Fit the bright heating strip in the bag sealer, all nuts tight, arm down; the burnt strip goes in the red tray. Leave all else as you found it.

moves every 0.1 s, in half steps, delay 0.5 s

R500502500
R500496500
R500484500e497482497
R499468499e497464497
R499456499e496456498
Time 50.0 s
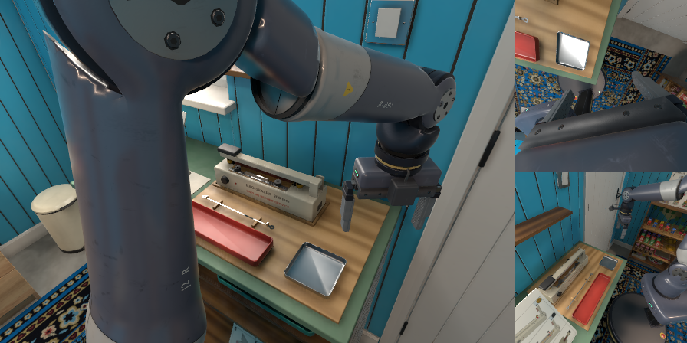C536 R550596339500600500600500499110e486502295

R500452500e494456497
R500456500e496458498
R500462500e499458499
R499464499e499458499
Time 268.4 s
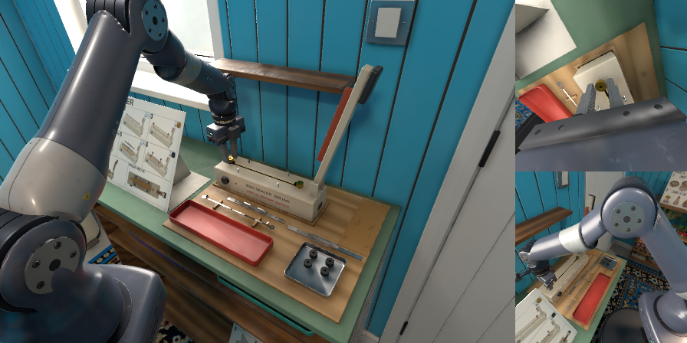C536 R474626443500600500583500556024e450518379

R500500497500604500500
R500500497500564500500
hold
hold
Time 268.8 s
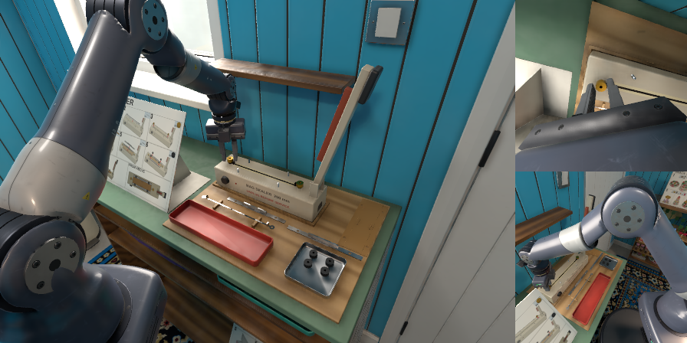C536 R474626443500600500597500475024e450518379

R499502499500500500500
hold
hold
R501500499500482500492
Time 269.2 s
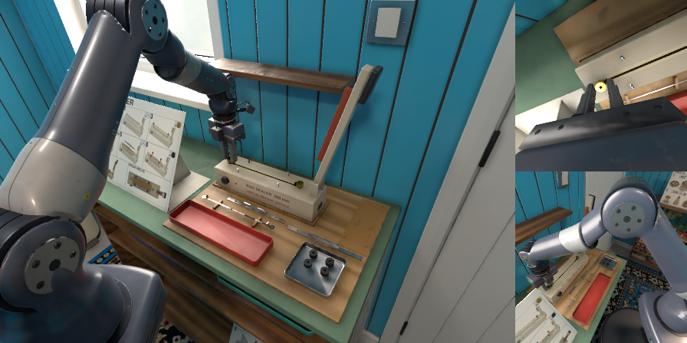C536 R474626443500600500573500432024e450518379

R501500499500460500500
R500500497500430500500
R500500497500402500500
R500500497500390500500
R500502497500390500497
R500500497500388500500
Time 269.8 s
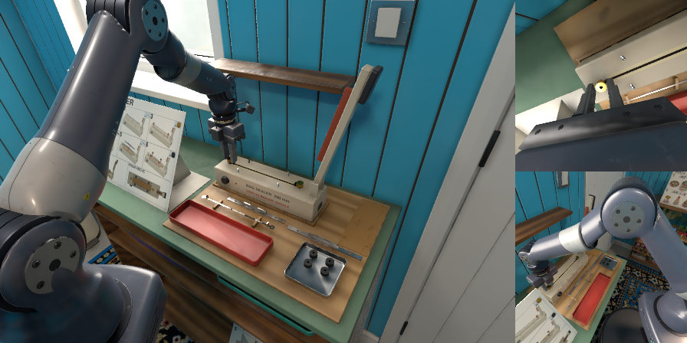C536 R474626443500600500579500439019e450518379

R502500496500386500500
R502500496500388500500
R503500497500390500500
R501500499500388500500
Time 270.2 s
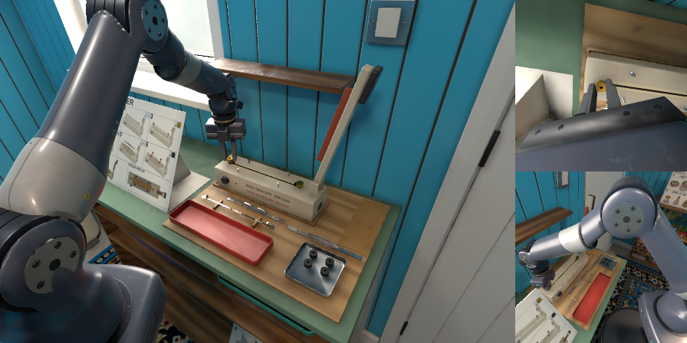C536 R473626443500600500600500507019e450518379

R501500499501388499500
R501500499501388499500
R501500499499390499500
R500500497499388499500
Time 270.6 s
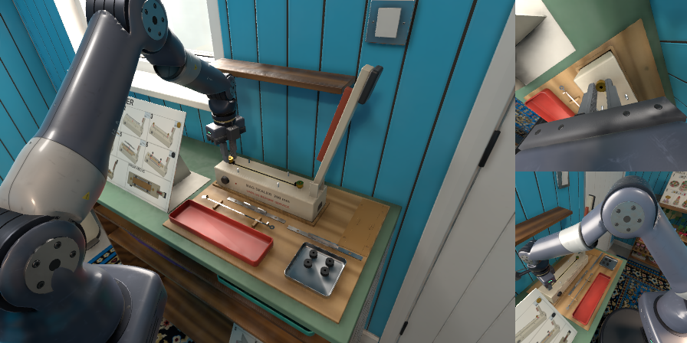C536 R473626443500600500560500580018e450518379

R500502497501396499500
R500502497501434499500
R500502497500478500500
hold
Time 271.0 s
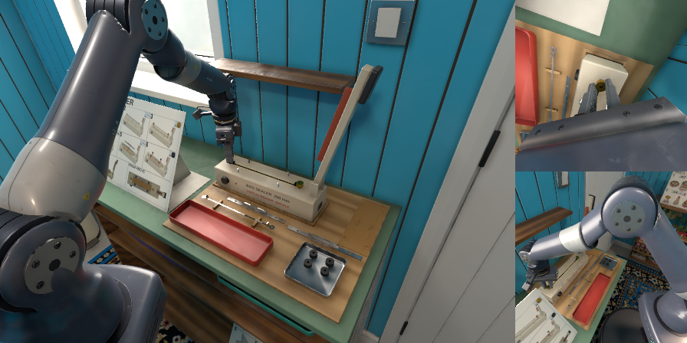C536 R473626443500600500479500598018e450518379

hold
R500502497500518500506
R501502499500540500500
R501500499500570500500
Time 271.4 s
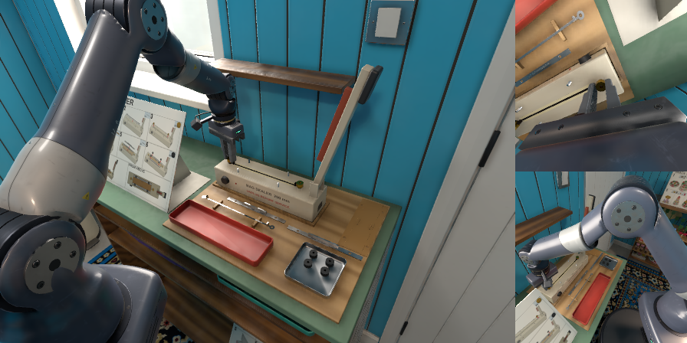C536 R473626443500600500427500568018e450517379

R499500499500598500500
R499500499500610500500
R500502500500612500500
R501502499500612500500
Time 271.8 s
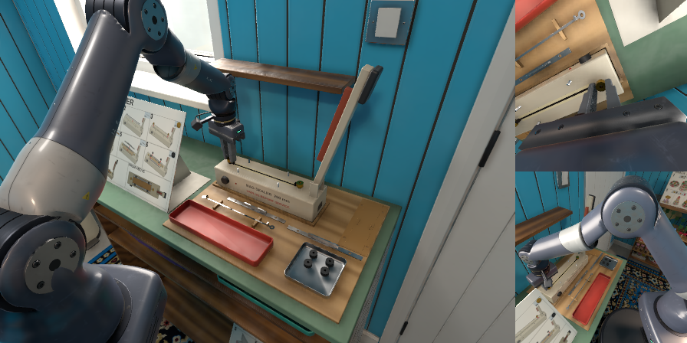C536 R473626443500600500434500575024e450518379

R500500497500612500500
R500500497500610500500
R499502499500612500500
R499502499500612500500
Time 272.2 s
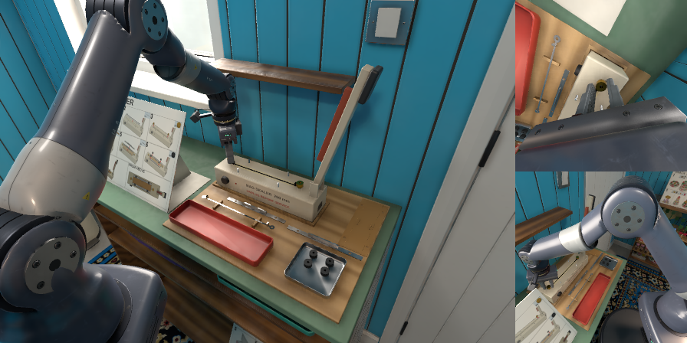C536 R474626443500600500501500600024e450518379

R499500499500612500500
R500500497500612500500
R501502499501612501500
R501502499501612501500
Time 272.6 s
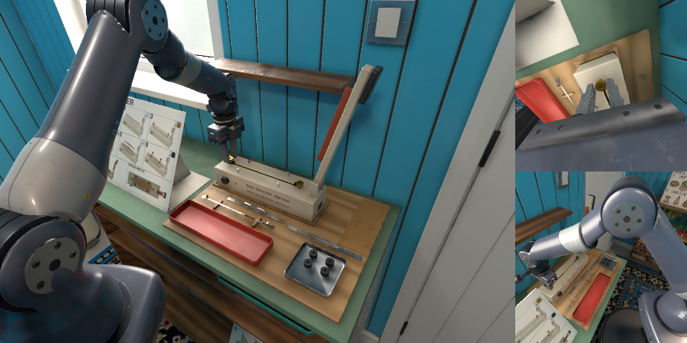C536 R474626443500600499576500565024e450518379

R499500499500602500500
R499500499500562500500
R500502497500522500500
hold
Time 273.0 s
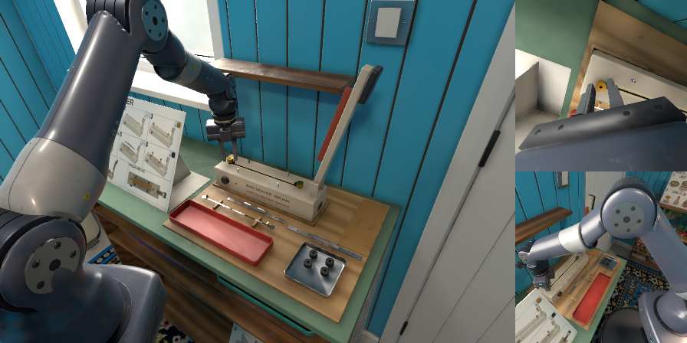C536 R473626443500600499599500485024e450518379

hold
R499500499500482500492
R499500499500458500500
R501500499501428499500
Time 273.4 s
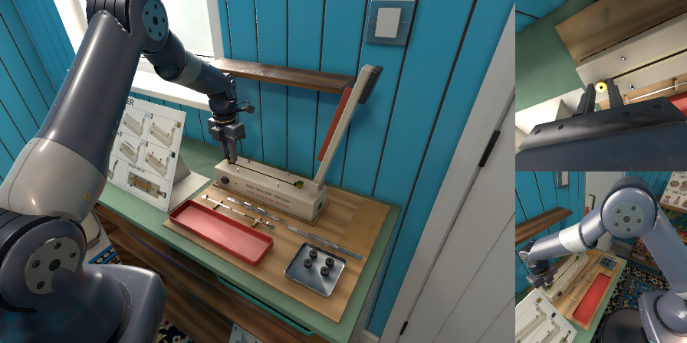C536 R473626443499600500573500432024e450518379

R501500499501402499500
R501500499500390500497
R501500499500388500500
R501500499500390500500
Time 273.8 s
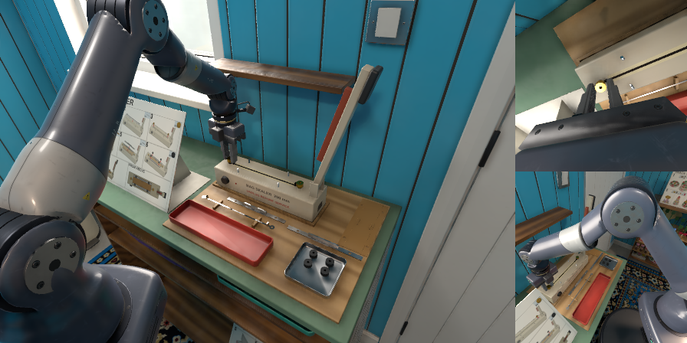C536 R473626443500600500579500439019e450518379

R501500499500390500500
R501500499501390499500
R501500499501388499500
R501500499501388499500
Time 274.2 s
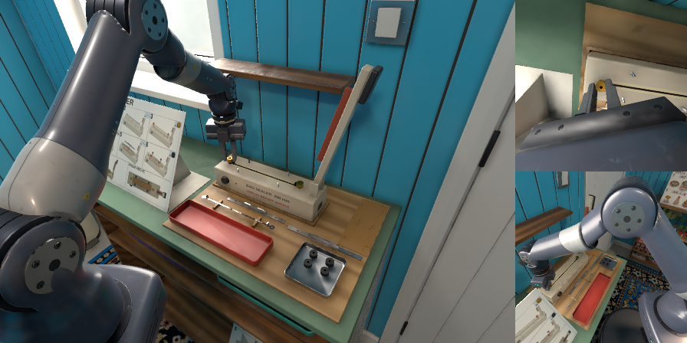C536 R473626443499600500600501509018e450518379

R501500499500388500500
R501500499500388500500
R501500499501390499500
R501500499501388499500
